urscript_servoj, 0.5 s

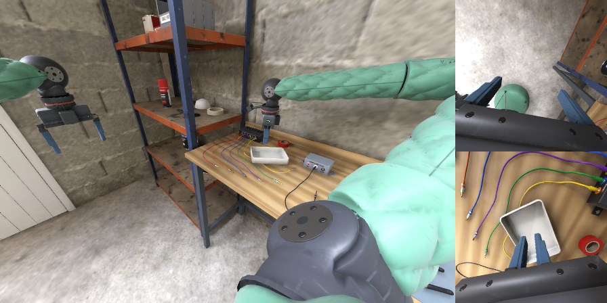R joints 48 125 -47 127 112 -81 -16, 375 -664 96, 0 0 -100, 43 -90 0, 16. L joints 106 14 -89 83 105 -96 70, 792 -120 159, 0 0 -100, 0 -100 0, 110. Torso joints 456. Camera 116 -76 391, 55 -67 -50, -77 -63 0
servoj([0.8393, 2.1853, -0.8216, 2.2121, 1.9483, -1.4183, -0.2865]) # right
rq_move(219) # right
servoj([1.8527, 0.2462, -1.5528, 1.4513, 1.8300, -1.6834, 1.2226]) # left
rq_move(0) # left
set_torso([0.456])

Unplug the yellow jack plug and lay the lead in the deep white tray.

servoj([0.9162, 2.2617, -0.9433, 2.3486, 1.9216, -1.3534, -0.4404]) # right
servoj([1.8515, 0.2450, -1.5537, 1.4472, 1.8288, -1.6840, 1.2195]) # left
